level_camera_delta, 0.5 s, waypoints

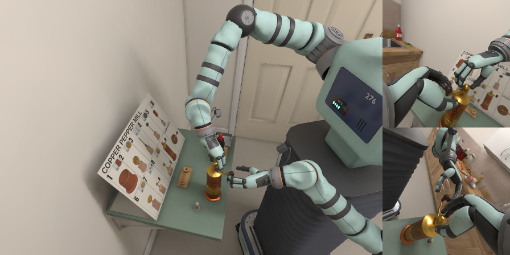R 60 628 460, 0 100 -1, 47 0 -88, 27, tips 12 20 104, 20 59 105, 6 60 106. L 119 625 420, -58 47 67, 75 0 66, 32, tips 13 -17 105, 20 -61 105, 5 -62 105. Base. Camera 1686, -2 70 71, 100 3 0

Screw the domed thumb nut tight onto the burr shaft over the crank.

R499501502501384500500t500500500i500500500 L500500500500500500501t500500500i500499500m500500500 B500500500
